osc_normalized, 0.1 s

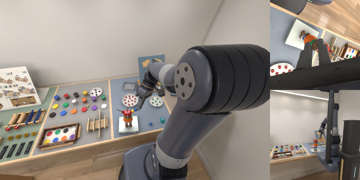R 317 51 218, -33 41 -85, -58 62 52, 15. Base. Camera 18 137 700, 66 -14 -74, -21 -98 0

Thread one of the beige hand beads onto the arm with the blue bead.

[0.001, 0.004, -0.004, 0.000, 0.000, 0.000, 0.85, 0.000, 0.000, 0.000]
